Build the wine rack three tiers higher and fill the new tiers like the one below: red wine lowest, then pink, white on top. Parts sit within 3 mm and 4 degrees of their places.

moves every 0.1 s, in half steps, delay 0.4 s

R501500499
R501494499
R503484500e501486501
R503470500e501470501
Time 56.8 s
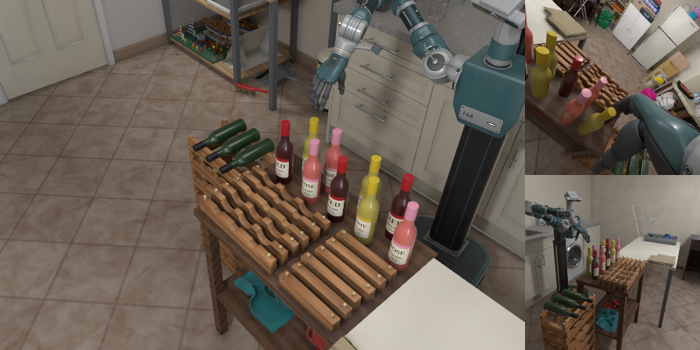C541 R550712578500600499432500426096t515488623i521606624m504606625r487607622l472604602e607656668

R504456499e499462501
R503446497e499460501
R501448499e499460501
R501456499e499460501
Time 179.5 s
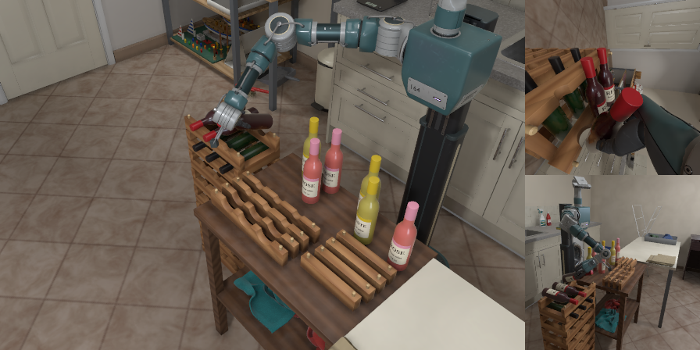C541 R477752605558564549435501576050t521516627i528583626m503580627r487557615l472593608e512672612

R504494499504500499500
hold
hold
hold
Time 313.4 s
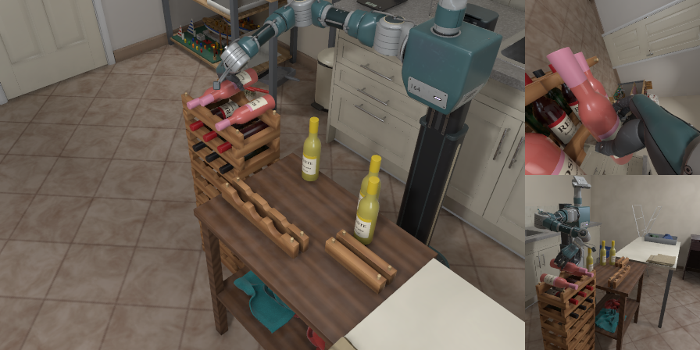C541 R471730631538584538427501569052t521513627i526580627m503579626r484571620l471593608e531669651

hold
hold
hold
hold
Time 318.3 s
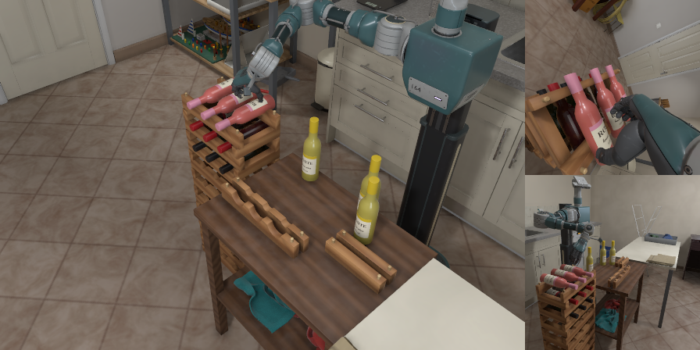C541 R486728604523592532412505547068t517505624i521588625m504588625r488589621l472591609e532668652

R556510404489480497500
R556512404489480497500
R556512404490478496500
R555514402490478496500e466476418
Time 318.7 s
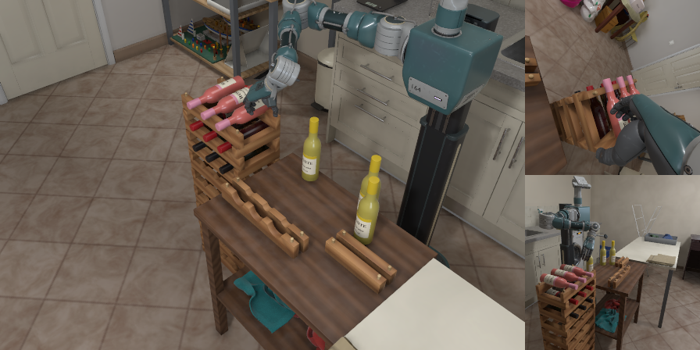C541 R497730583519594527405510531068t517505624i521588625m504588625r488589621l472591609e525669644

R555514402492480497500e469472412
R554512404492480497500e476490414
R556516404492478494500
R555516405492478494500
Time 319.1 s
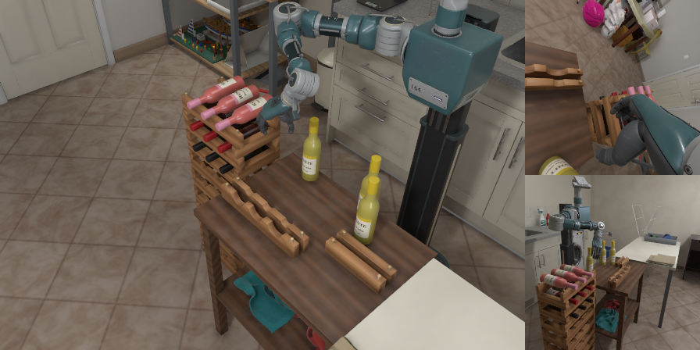C541 R509733562517596523402514515068t517505624i521588625m504588625r488589621l472591609e518671629

R555516405492480494500
R555518405494480494500e497512412
R555518402494478494500e504512408
R555518402494478494500e510516411
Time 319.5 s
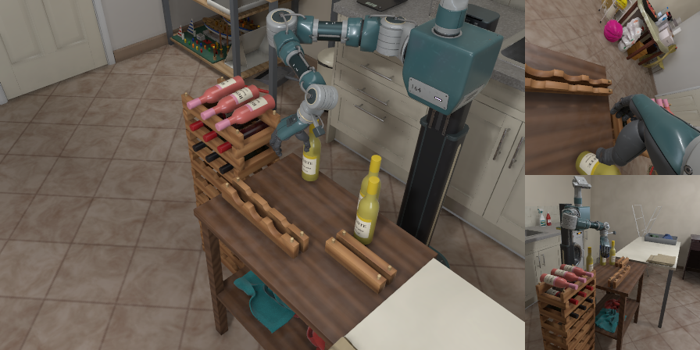C541 R520736540516597520401517498068t517505624i521588625m504588625r488589621l472591609e512668609

R556520404494478494500e514516415
R555520405494480494500
R555522405494480494500
R552524405494478494500
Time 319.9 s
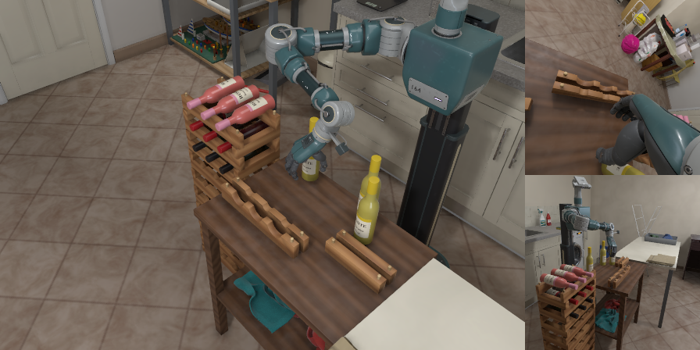C541 R532740519517597518404521482068t517505624i521588625m504588625r488589621l472591609e511672588

R554528407496478493500e534522424
R554530407496478493500e538520425
R552536408496476493500e542524429
R549544414496476493500
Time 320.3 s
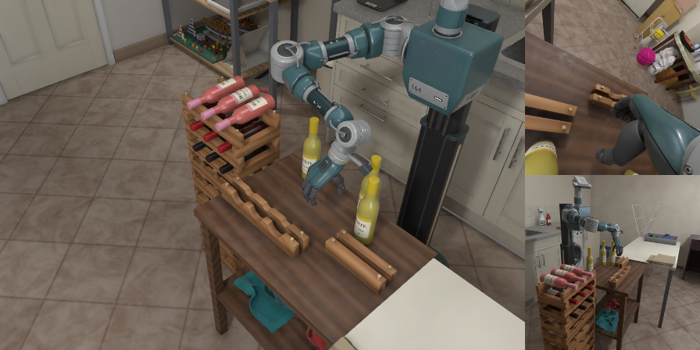C541 R543745498519597518409524466068t517505624i521588625m504588625r488589621l472591609e515676569

R542552426496478493500
R534556443496480493500
R518552467497486494500
R507544490497492497500
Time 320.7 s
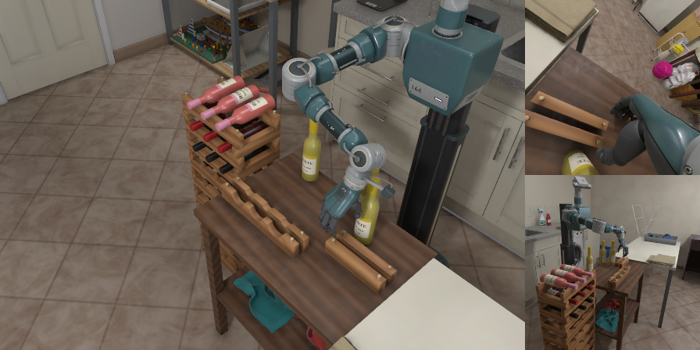C541 R554752478521596519418528450068t517505624i521588625m504588625r488589621l472591609e524681553

R500526500
hold
R501500501500500500500
hold
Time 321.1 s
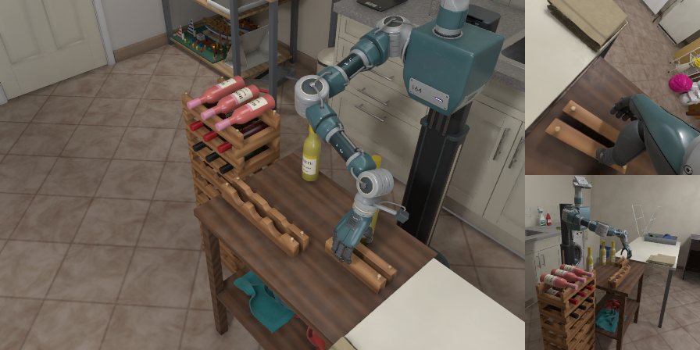C541 R561763465524595521428531438068t517505624i521588625m504588625r488589621l472591609e532689544

hold
hold
hold
hold
R500500500
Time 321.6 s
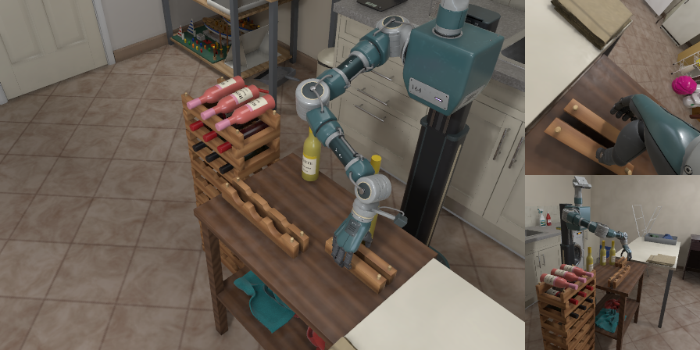C541 R561766465524595520429531437068t517505624i521588625m504588625r488589621l472591609e532691544

hold
R501500501
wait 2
Rt498505501i500496500m500497500r500497500l500497500
R503500500t498511501i500491500m500492500r500491500l500491500
R503502500t498514500i500487500m500488500r500488500l500488500
Rt499511500i500489500m500488500r500488500l500489500
Rt500503500i500495500m500495500r500495500l500495500
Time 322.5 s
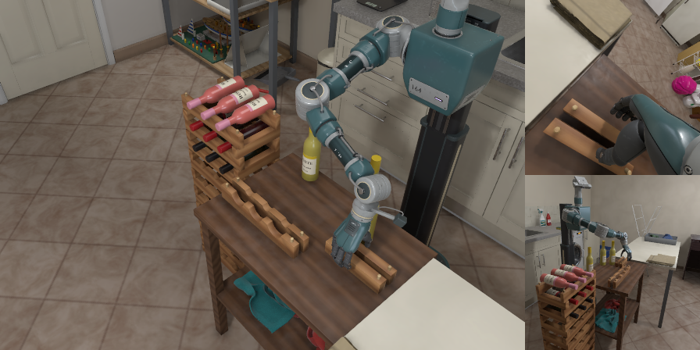C541 R561766465524595520429531437068t517505624i521588625m504588625r488589621l473590609e532691544

R503502500t500502500i500497500m500496500r500496500l500497500
Ri500499500m500499500
Rt501511498i500494499m500496499
R501500501t500501500i500499500m500499500
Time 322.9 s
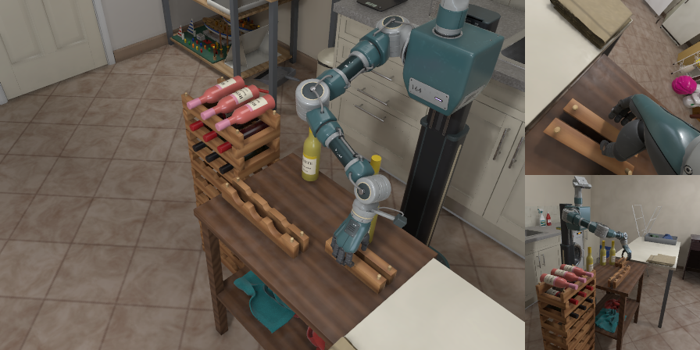C541 R561767465524595520429531437041t515519624i521574625m504575625r488576622l473577609e532691544

R501502501501500499500t500509498i500495499m500497499
Rt499496501i500502501m500501501
R503502500
Rt500495501i500503501m500501500
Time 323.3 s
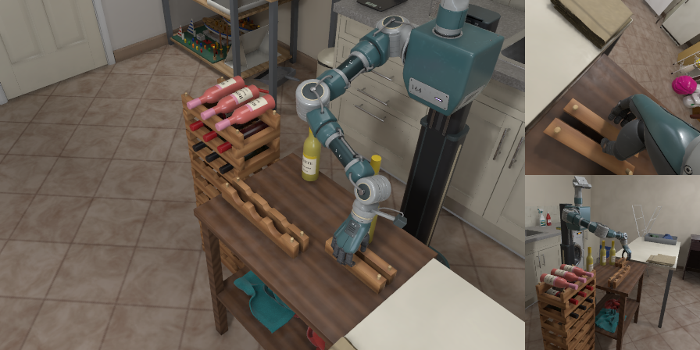C541 R561767465524595520429531437032t516524624i521570625m504572625r488573621l472575609e532691544

hold
hold
hold
hold
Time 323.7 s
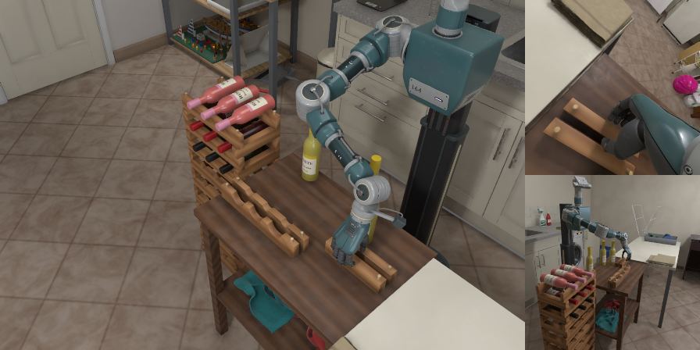C541 R561768465525595521429532437035t515522624i521571626m504572626r488573621l472575609e532692544

R500502497
R497504497
R499508499
R501514501e504502496
R503526500
R503532500
R504530501
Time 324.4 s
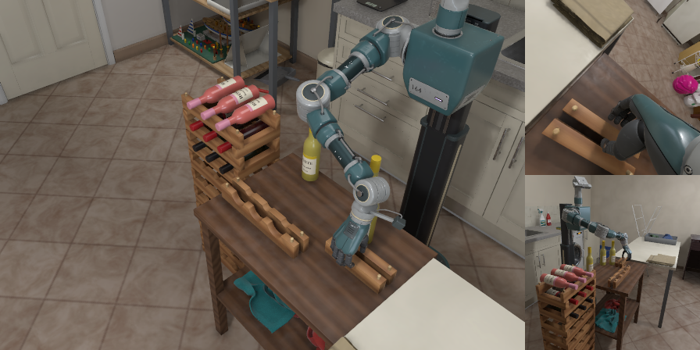C541 R561768465525595521429532437036t515521624i521572626m504572625r488573621l472575609e533692544

R501520501
R501514501
R503508500
R501504499
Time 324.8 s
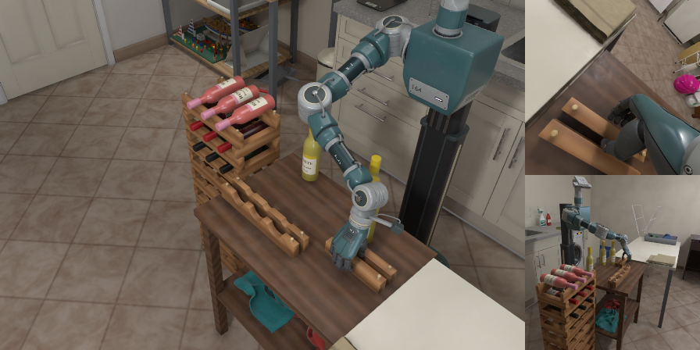C541 R561773465525595521429532437036t515521624i521572626m504572625r488573621l472575609e534694544

hold
hold
hold
hold
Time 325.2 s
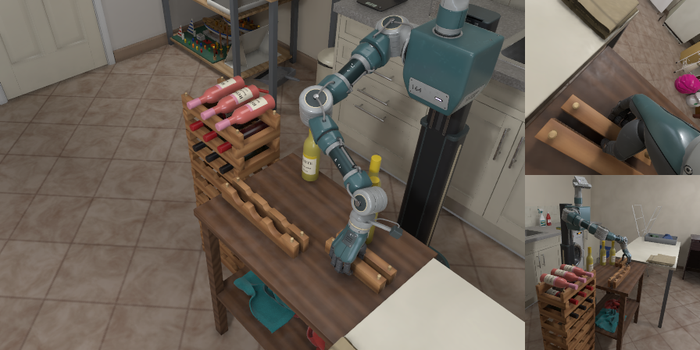C541 R561777465525595521429532437036t515521624i521572626m504572625r488573621l472575609e535696544

Rt501510501i501495501m499495501
Rt502518498i501490498m500490497
Rt502521496i501490498m500490497
Rt501522494i500490497m501490496
Rt500522494
Ri500490497
